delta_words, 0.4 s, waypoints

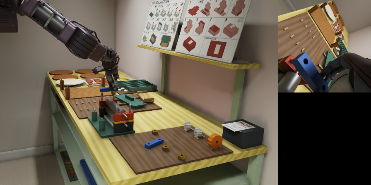R -114 319 1259, 32 94 10, -31 0 95, 18, tips 13 23 104, 20 53 106, 5 53 105, -9 35 47, -18 35 43. Base. Camera 486, 1 26 97, 100 -3 0

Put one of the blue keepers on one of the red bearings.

R left 8 down 4 away 30 ccw 6 close 15t502512497i499494498m500494498r500500500l500501500 B500500500
